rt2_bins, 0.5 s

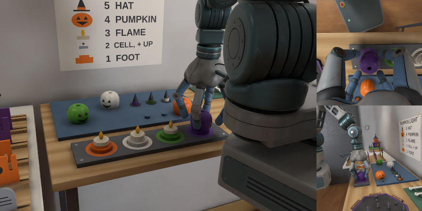R 355 -18 56, 0 0 -100, 90 43 0, 72, tips 0 -45 157, 46 0 157, 0 46 157, -46 0 157. Camera -85 557 377, 67 -63 -38, -67 -74 4

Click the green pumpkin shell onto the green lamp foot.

0 142 141 161 128 128 128 140 128 128 128 128 128 128 128 128 129 128 128 129
